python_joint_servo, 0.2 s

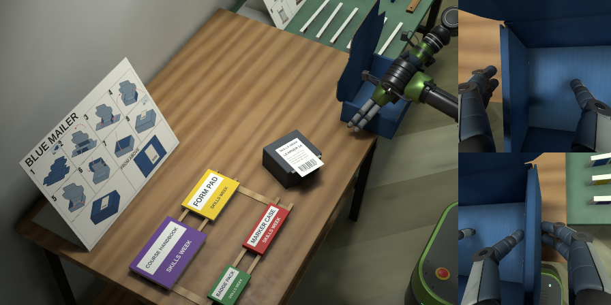R joints -4 -5 90 56 -64 59, 532 -86 30, 54 18 -82, 14 -98 -13, 25, tips 0 -25 145, 12 18 146, -12 18 145. L joints -9 0 92 29 -72 84, 532 124 31, 36 16 -92, -4 -98 -19, 119, tips 0 69 145, 12 -67 146, -12 -67 147. Torso joints 689. Base. Camera 159 1466 1444, 34 -55 -76, -85 -53 0
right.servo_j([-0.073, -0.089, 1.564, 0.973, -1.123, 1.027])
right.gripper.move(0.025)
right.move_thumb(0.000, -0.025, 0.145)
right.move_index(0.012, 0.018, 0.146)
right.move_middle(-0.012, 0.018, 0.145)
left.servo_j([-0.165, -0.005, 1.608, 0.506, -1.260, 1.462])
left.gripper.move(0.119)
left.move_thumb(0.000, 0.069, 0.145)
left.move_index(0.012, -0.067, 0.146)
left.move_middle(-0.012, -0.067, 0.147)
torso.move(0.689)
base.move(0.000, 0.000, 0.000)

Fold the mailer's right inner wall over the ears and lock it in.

right.servo_j([-0.195, -0.078, 1.610, 0.698, -1.044, 1.327])
right.gripper.move(0.024)
right.move_thumb(0.000, -0.023, 0.144)
right.move_index(0.012, 0.017, 0.145)
right.move_middle(-0.012, 0.018, 0.146)
left.servo_j([-0.183, 0.000, 1.579, 0.447, -1.249, 1.477])
left.gripper.move(0.104)
left.move_thumb(0.000, 0.055, 0.148)
left.move_index(0.012, -0.068, 0.146)
left.move_middle(-0.012, -0.067, 0.146)
